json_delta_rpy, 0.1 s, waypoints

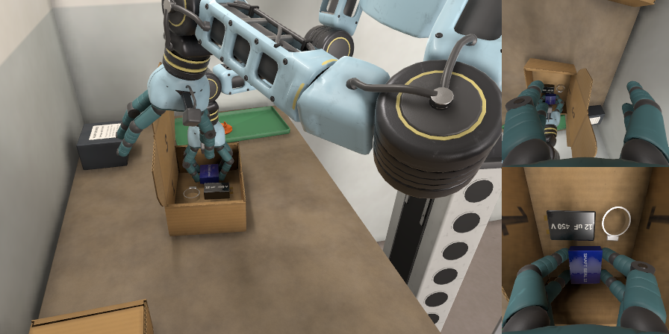R 432 -84 31, 0 0 -100, 100 1 0, 39, tips 19 -28 131, 19 28 131, -19 28 131, -19 -28 131. L 482 152 250, 30 -17 -94, 93 26 25, 112, tips 19 66 131, 19 -66 131, -19 -66 131, -19 66 131. Base. Camera 393 693 554, -7 -83 -55, -100 8 -1

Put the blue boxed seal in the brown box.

{"right": {"position": {"x": -0.1, "y": -0.3, "z": -7.3}, "rotation": {"roll": 0.1, "pitch": -0.2, "yaw": 0.0}, "grip": 0.22, "thumb": {"thumb_x": 0.0, "thumb_y": 4.0, "thumb_z": -1.0}, "index": {"index_x": 0.0, "index_y": -6.5, "index_z": -1.5}, "middle": {"middle_x": 0.0, "middle_y": -6.5, "middle_z": -1.5}, "ring": {"ring_x": 0.0, "ring_y": 6.5, "ring_z": -1.5}}, "left": {"position": {"x": 0.3, "y": 0.2, "z": -0.1}, "rotation": {"roll": 0.0, "pitch": 0.3, "yaw": 0.5}, "thumb": {"thumb_x": 0.0, "thumb_y": -0.1, "thumb_z": 0.0}, "index": {"index_x": 0.0, "index_y": 0.1, "index_z": 0.1}, "middle": {"middle_x": 0.0, "middle_y": 0.1, "middle_z": 0.1}, "ring": {"ring_x": 0.0, "ring_y": -0.1, "ring_z": 0.1}}, "base": {"forward": -0.1, "left": 0.0, "turn_left": 0.0}}
